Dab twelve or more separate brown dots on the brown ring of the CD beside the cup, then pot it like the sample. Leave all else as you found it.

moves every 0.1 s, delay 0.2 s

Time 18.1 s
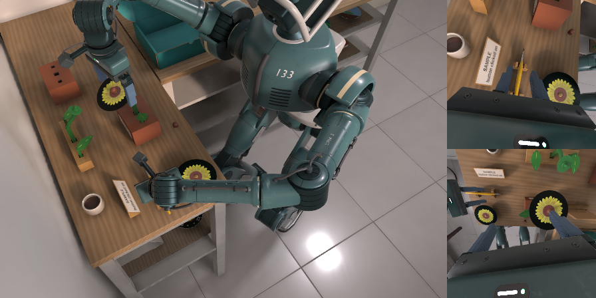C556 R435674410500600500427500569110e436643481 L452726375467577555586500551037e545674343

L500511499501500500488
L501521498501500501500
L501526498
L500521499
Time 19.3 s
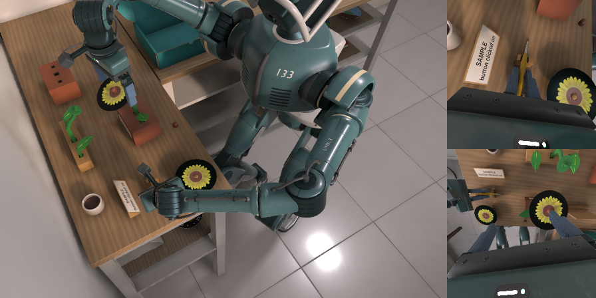C556 R435674410500600500427500569110e436643481 L452736374466576556586500551011e545681342

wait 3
R497499510500501501500 L500487500e499490501
R494498521500502502500 L498476500498502500500
R491496535500503503500e501496533 L494474499493505502500
R489496542500503502500e502497540 L489482497488509503500
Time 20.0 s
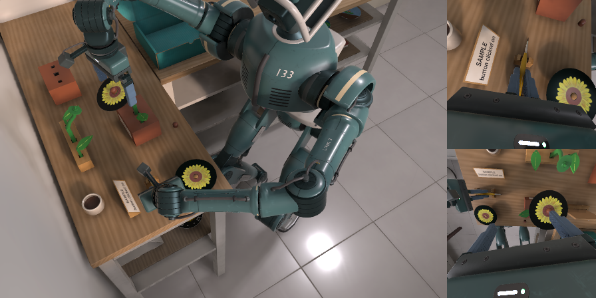C556 R435674410500600500428500569110e436644482 L452736374467576556586500551009e545680342

R488495547500502501500e504500543 L487487496485511504500
R487496549e504505543 L486490496484512504500
R489497547501498499500e502510539 L486492495484511505500
R491500542500497497500e500515533 L486492495484511505500
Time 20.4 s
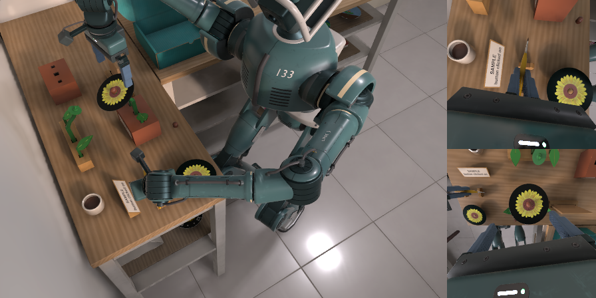C556 R431673425497600500430498572110e436643498 L449726373469581550590508543009e540672346

R493505531500497497500 L486493495484512504500
R496509519500498498500 L486493495484512504500
R498507508 L486493495484511505500
L486494495484511505500
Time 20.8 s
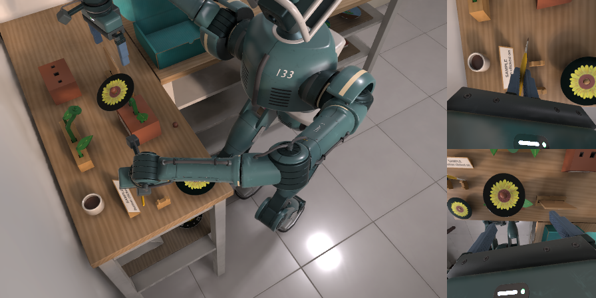C556 R426672443499600499429500570110e436649512 L444723371471589535595522523009e534668353

L485493495484511505500
L485493495484511504500
L485493495484512504500
L485493495484512504500
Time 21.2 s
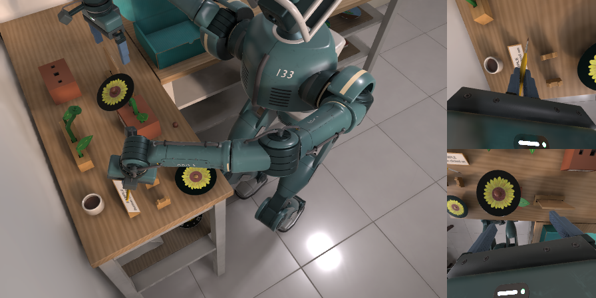C556 R425674447500600500428500569110e436651514 L437719369469594516595531498009e529665358

L485494495484511505500
L485494496484511505500e494491513
L485493496484512505500
L485492495484512505500
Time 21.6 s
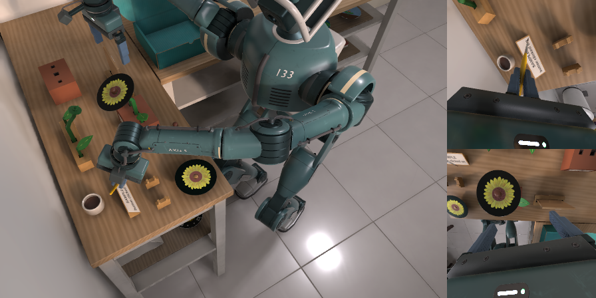C556 R425674446500600500428500569110e436651514 L431717367466594500591533475009e525663364

L485493495484511504500
L484493496484511504500
L484493496484511505500
L484494496484512505500
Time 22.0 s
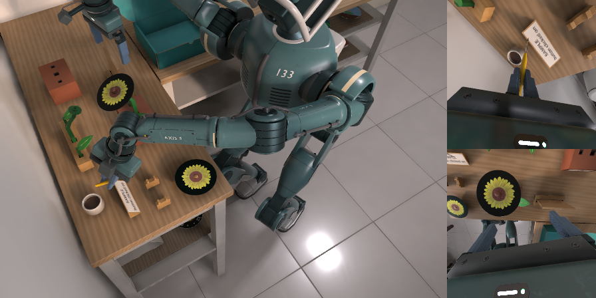C556 R425674446500600500428500569110e436651514 L424714365458590485583530453009e522660369

L484494496484512505500
L484494497484511504500
L484495496484511504500
L485495497485511505500
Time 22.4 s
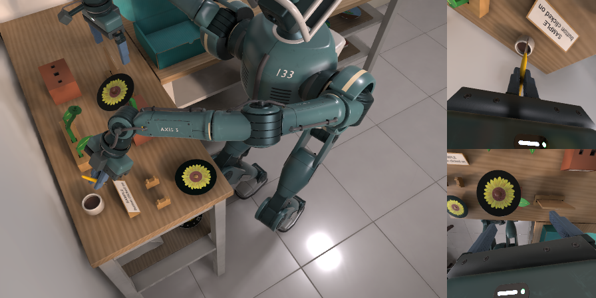C556 R425674446500600500428500569110e436651514 L419711363451583474573523436009e520660372

L485498497485512505500
L485499497485511504500
L488504498488508503500e497509500
L492506499492505502500e499511497
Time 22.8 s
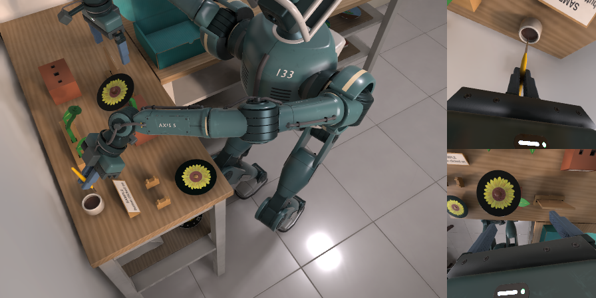C556 R425674446500600500428500569110e436651514 L412709362441573465560511421009e519660375

L497505499497503501500e500506497
L499502500499501501500
hold
L500500500500500500500
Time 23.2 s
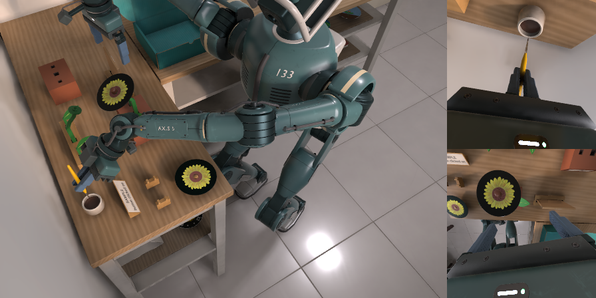C556 R425674446500600500428500569110e436651514 L408711361435565461551500414009e518664374

hold
hold
L501510501
L501519501e499513494
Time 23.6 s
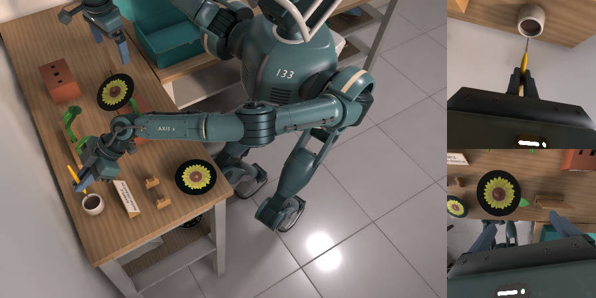C556 R425674446500600500428500569110e436651514 L408711361434564461551500414009e518663374

L501522501
L500518499
L500511500
hold
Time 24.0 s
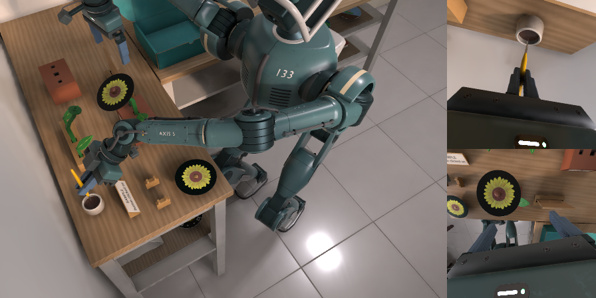C556 R425674446500600500428500569110e436651514 L408717361434564461551500414009e517667373

hold
hold
hold
hold
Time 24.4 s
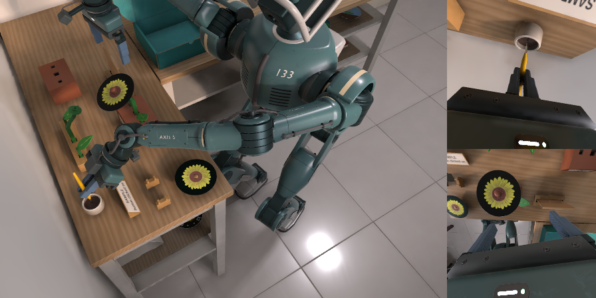C556 R425674446500600500428500569110e436651514 L408720361434564461551500414009e517669373

hold
hold
hold
L500498500
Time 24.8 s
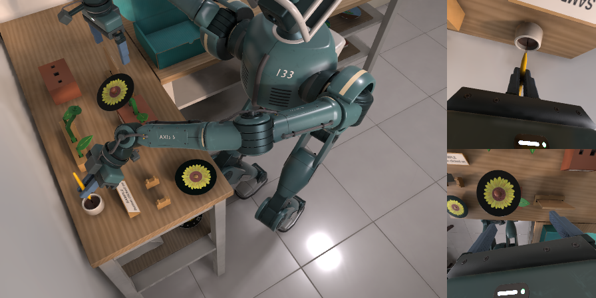C556 R425674446500600500428500569110e436651514 L408720361434564461551500414009e517669373

L500488500
L504477501501500500500
L522476505501501500500
L541483510502502499500e531463475
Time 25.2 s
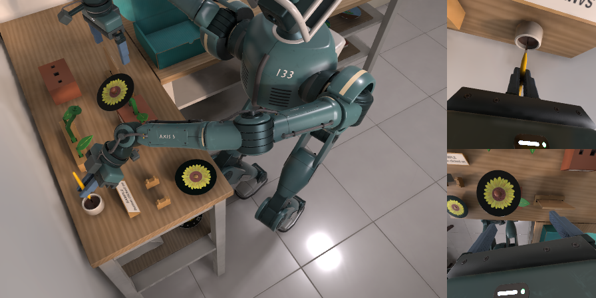C556 R425674446500600500428500569110e436651514 L408718361434564461551500414009e517668373

L553490513503503499500e538462472
L556496515503502499500e538468476
L557499514502500499500e537473480
L558499514501498499500e534477485
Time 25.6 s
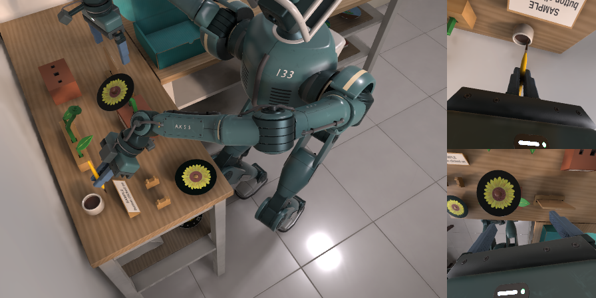C556 R425674446500600500428500569110e436651514 L422710365433565464548502413009e528655364

L558500513501496499500e532479489
L557500512500493499500e528480494
L558500511499490499500e523480500
L557499511498488500500e518481504
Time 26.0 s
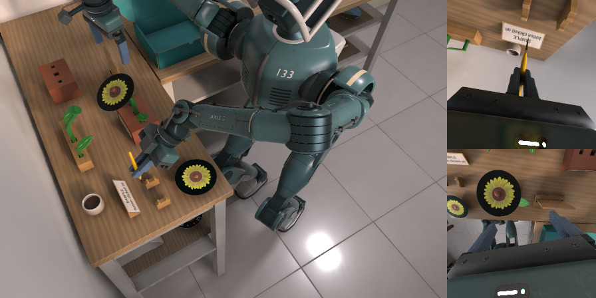C556 R425674446500600500428500569110e436651514 L445709371434566465550504413009e543645358

L557501511497487500500e514483507
L554503510497486499500e508486509
L542508507498489499500e502491508
L526510505499493500500e497496506
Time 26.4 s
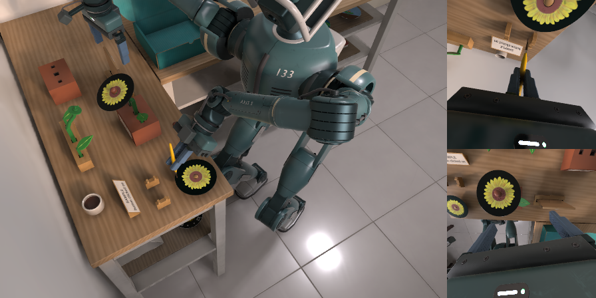C556 R425674446500600500428500569110e436651514 L466709375439565455561502421009e551637358

L513508502
hold
L500501500500499499500
hold
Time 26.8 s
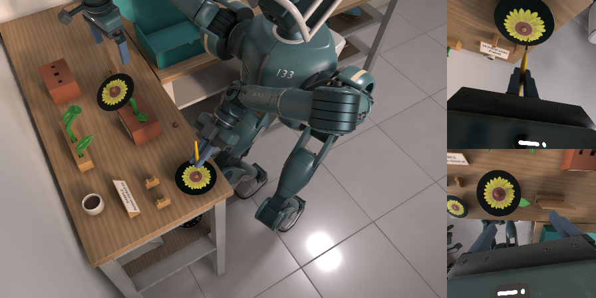C556 R425674446500600500428500569110e436651514 L481712379446564446571500429009e552635361

L500501500500500500500
hold
hold
L499505501
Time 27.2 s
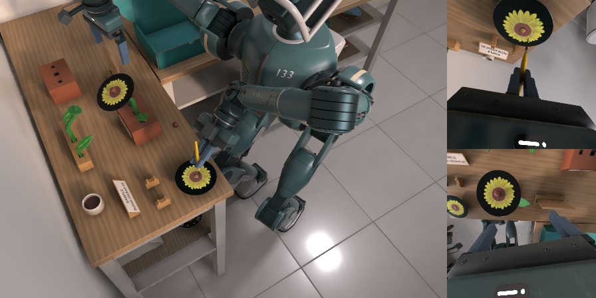C556 R425674446500600500428500569110e436651514 L481712379447564445571500430009e551635361

L498509501
L499510501
L499507500
L500504500
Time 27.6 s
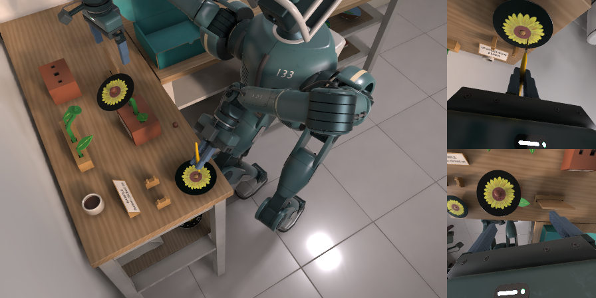C556 R425674446500600500428500569110e436651514 L481714379446564445571500430009e550636361

L500502500
hold
hold
L500499500
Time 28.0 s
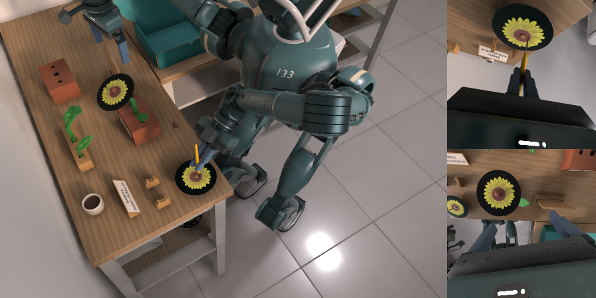C556 R425674446500600500428500569110e436651514 L481715379446564445571500430009e548637361

L500497500
L501496502
L503498504
L503503504
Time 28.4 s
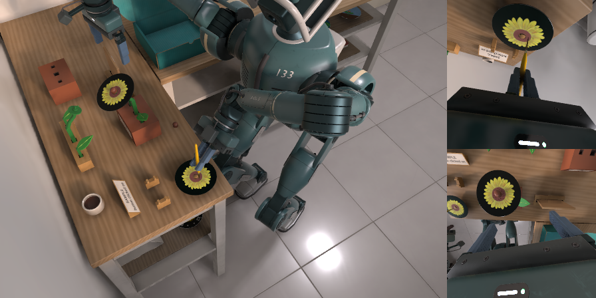C556 R425674446500600500428500569110e436651514 L481715379446564445571500430009e549636361

L501505501
L500502500
L500497501
L500496503
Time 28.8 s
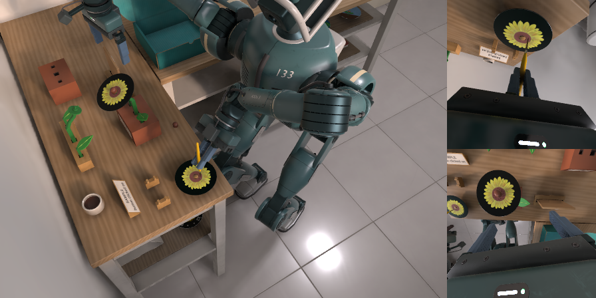C556 R425674446500600500428500569110e436651514 L482715380446564445571500430009e548637361

L501498505
L501503504
L500505502e496500503
L500502500e499498502
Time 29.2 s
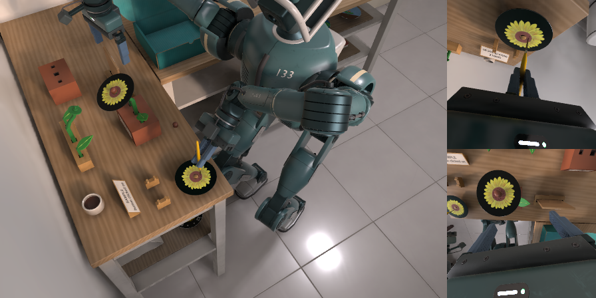C556 R425674446500600500428500569110e436651514 L482714381446564445571500430009e548636362

L500497500
L499496502
L498498505
L498502504
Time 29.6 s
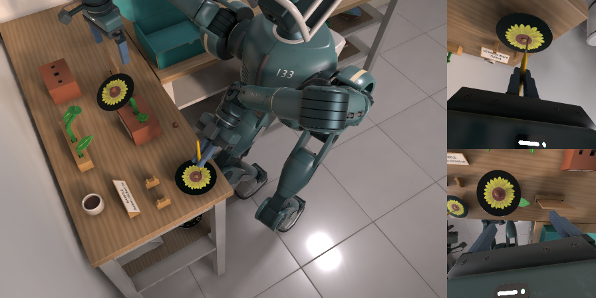C556 R425674446500600500428500569110e436651514 L482715382446564445571500430009e547636363

L499505502
L500502500
L500497500
L498496502
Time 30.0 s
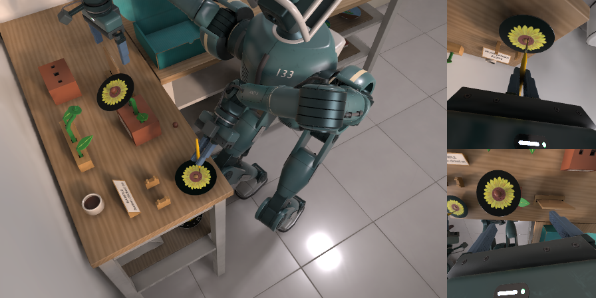C556 R425674447500600500428500569110e436651514 L482715383446564445571500430009e546636363

L496498504
L497503503
L499505501
L500501499
